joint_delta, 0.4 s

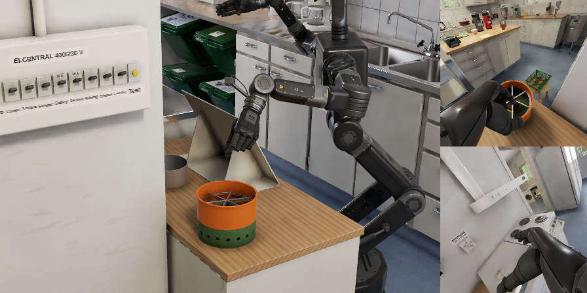R joints 32 76 19 121 -103 65 -84, 449 -346 1264, 60 73 -33, 78 -62 5, 96, tips 15 -12 123, 21 106 124, 4 106 125, -13 107 122, -28 104 102. L joints 76 91 -62 86 54 -75 100, 435 707 1034, 48 0 -88, 7 -100 4, 17, tips 15 -25 124, 15 -69 125, 7 -44 74, -10 -40 66, -22 -39 59. Torso joints 263. Base. Camera 416 2568 1782, 2 -93 -37, -100 -3 1

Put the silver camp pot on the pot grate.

L539533563625575460439499t500500500i500500500m500500500r500500499l500501499 B500500500
